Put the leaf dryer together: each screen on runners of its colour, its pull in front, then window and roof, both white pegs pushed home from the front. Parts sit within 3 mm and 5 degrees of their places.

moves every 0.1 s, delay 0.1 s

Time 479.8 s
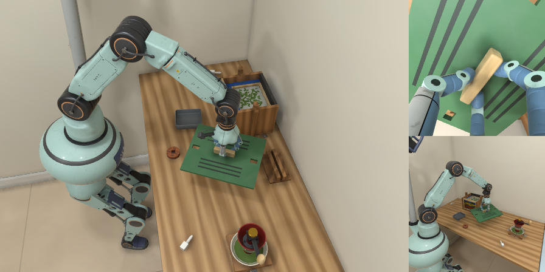C551 R517750439500600499535501594031t500490648i525516647m475516647e446641457

R504457537500521500500
R507459539500522500500
R510464544501522500500
R512471547501522500500
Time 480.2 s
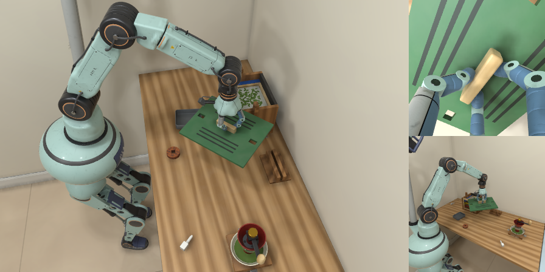C551 R519731455500600499562501579031t500490648i525516647m475516647e440635464

R516482550501522500500
R520492551500522500500
R522499552500521500500
R523502552501519500500
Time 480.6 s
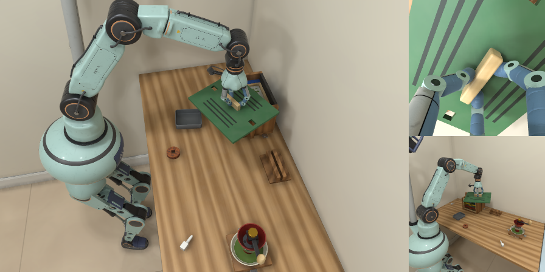C551 R526723477499600499584501554031t500489648i525516647m475516647e443637471

R523503552501517499500
R523504551501515499500
R522505549501513499500
R521506543501511500500
